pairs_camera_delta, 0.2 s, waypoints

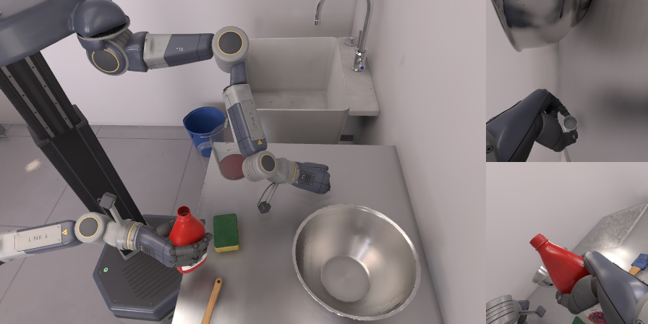R -86 152 714, 89 -24 39, 45 60 -66, 20, tips 18 26 124, 20 68 124, 3 53 128, -13 58 120, -27 66 109. L 218 58 941, 39 0 92, -88 -28 38, 15, tips 15 -24 124, 15 -64 126, 7 -45 62, -10 -43 56, -22 -42 51. Camera 793, -8 -66 -75

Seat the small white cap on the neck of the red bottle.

R: position x=+0 y=+0 z=-1 rotation rx=-0.4 ry=+0.1 rz=+0.3 grip=-15 thumb thumb_x=+2 thumb_y=+37 thumb_z=-14 index index_x=+0 index_y=-5 index_z=-1 middle middle_x=+2 middle_y=-17 middle_z=-8 ring ring_x=+0 ring_y=-1 ring_z=-1 little little_x=+0 little_y=+0 little_z=+0 | L: position x=+2 y=+10 z=+8 rotation rx=+8.5 ry=+0.8 rz=-5.3 grip=-14 thumb thumb_x=+1 thumb_y=-14 thumb_z=-3 index index_x=+2 index_y=+12 index_z=-3 middle middle_x=+0 middle_y=+0 middle_z=+0 ring ring_x=+0 ring_y=+0 ring_z=+0 little little_x=+0 little_y=+0 little_z=+0
